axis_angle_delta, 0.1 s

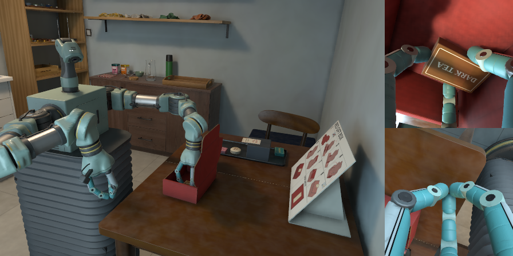R 363 -299 122, 22 13 -97, -93 34 -17, 3, tips 0 -9 146, 8 4 147, -8 5 146. L 545 -22 31, -2 -12 -99, 61 78 -11, 51, tips 0 34 147, 28 -16 146, -30 -17 147. Base. Camera 793 -962 620, -24 91 -34, 96 27 4

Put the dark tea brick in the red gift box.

right position: 0.0 0.0 0.0; gripper: 0.3; index: 0.0 0.0 0.0; middle: 0.0 0.0 0.0
left position: -0.1 0.0 -0.5; rotation: -0.69 -0.67 0.29 0.1; gripper: 3.6; thumb: 0.0 -0.4 -0.1; index: -0.3 0.2 -0.1; middle: 0.6 0.4 -0.2
base: 0.0 0.0 0.0
